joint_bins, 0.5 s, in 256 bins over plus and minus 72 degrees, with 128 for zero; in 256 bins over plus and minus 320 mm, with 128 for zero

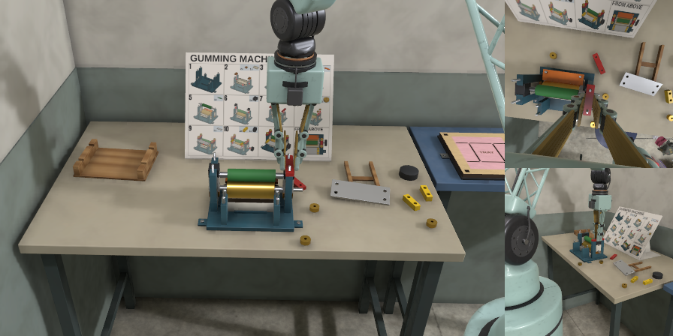R joints 56 30 117 0 34 34, 396 -547 964, 0 0 -100, -100 0 0, 19. Torso joints 98. Base. Camera 468 509 1627, 1 -84 -55, -100 -2 1

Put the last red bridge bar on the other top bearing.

128 128 128 128 129 128 49 128 128 128 128
